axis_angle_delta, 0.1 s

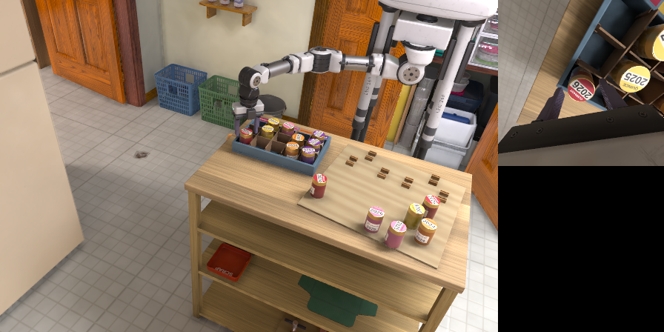R 676 -497 929, 0 0 -100, -72 69 0, 66. Base. Camera 1907 52 1783, -73 -31 -60, -43 90 6

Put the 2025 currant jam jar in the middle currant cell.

position: 0.1 1.2 2.7; rotation: -0.27 -0.90 0.34 0.1
